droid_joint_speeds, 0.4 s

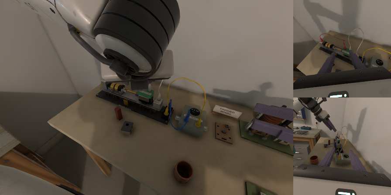R joints 66 89 -71 120 -15 40 -83, 422 -176 179, 32 93 -20, 95 -33 0, 60. L joints 139 27 -106 130 -92 95 121, 430 161 207, 66 32 -68, 44 -90 0, 60. Torso joints 281. Base. Camera 149 29 408, 70 26 -66, 35 -94 0

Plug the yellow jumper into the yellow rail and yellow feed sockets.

done
